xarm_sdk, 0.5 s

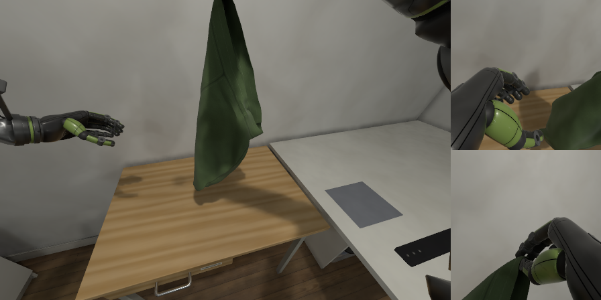R 565 -50 1515, 75 1 -67, 67 0 75, 0, tips 16 45 122, 23 54 125, 5 54 124, -12 49 122, -28 51 109. L 519 264 1216, 9 -81 -58, -100 -7 -5, 59, tips 15 -10 124, 21 -84 125, 4 -84 125, -13 -85 121, -28 -87 110. Base. Head -6 38. Camera 110 -7 1452, 79 -9 -61, -11 -99 0
right.set_servo_cartesian([564.9, -50.2, 1514.9, 131.8, -0.2, 90.3])
right.set_gripper_position(0)
right.move_thumb(15.6, 45.3, 121.8)
right.move_index(23.3, 54.2, 125.1)
right.move_middle(4.5, 54.2, 124.3)
right.move_ring(-12.2, 49.4, 121.8)
right.move_little(-27.9, 51.3, 109.1)
left.set_servo_cartesian([518.6, 264.1, 1215.5, -174.7, -54.6, -90.3])
left.set_gripper_position(524)
left.move_thumb(14.9, -9.7, 124.4)
left.move_index(21.5, -83.8, 125.1)
left.move_middle(3.7, -84.1, 125.4)
left.move_ring(-12.7, -84.6, 121.4)
left.move_little(-28.1, -86.9, 109.6)
base.move(0.0, 0.0, 0.0)
head.move(-6.1, 37.6)

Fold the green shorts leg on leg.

right.set_servo_cartesian([564.5, -50.1, 1515.7, 131.8, -0.2, 90.3])
right.move_thumb(18.9, 67.7, 109.9)
right.move_index(20.1, 38.6, 117.9)
right.move_middle(4.8, 47.8, 121.3)
right.move_ring(-12.2, 49.3, 121.8)
right.move_little(-27.8, 51.2, 109.1)
left.set_servo_cartesian([518.4, 264.1, 1215.8, -174.7, -54.6, -90.3])
left.set_gripper_position(527)
left.move_index(21.4, -84.0, 125.1)
left.move_middle(3.7, -83.9, 125.4)
left.move_ring(-12.7, -84.1, 121.4)
left.move_little(-28.0, -86.9, 109.6)
